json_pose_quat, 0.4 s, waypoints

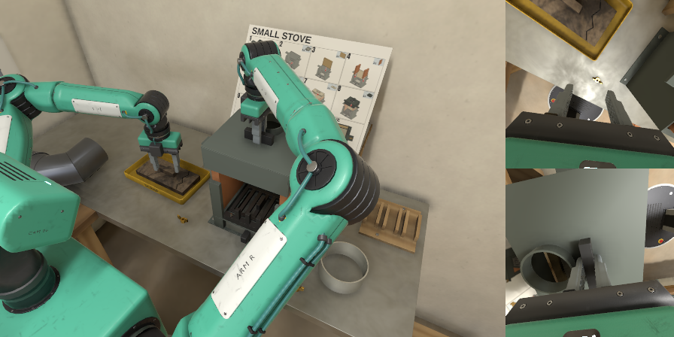R 610 -84 1091, 0 0 -100, -100 -8 0, 16. L 503 180 942, 0 1 -100, 42 -91 -1, 56. Camera 38 -425 1581, 63 40 -67, 53 -85 -1
{"right": {"position": [0.610, -0.084, 1.091], "rotation": [0.000, -0.736, 0.677, 0.000], "gripper": 0.016}, "left": {"position": [0.503, 0.180, 0.942], "rotation": [0.004, -0.977, -0.213, 0.001], "gripper": 0.056}}

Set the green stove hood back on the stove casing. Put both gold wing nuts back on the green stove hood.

{"right": {"position": [0.611, -0.086, 1.088], "rotation": [0.004, -0.736, 0.677, -0.002], "gripper": 0.000}, "left": {"position": [0.474, 0.130, 0.805], "rotation": [0.003, -0.999, -0.044, 0.003]}}
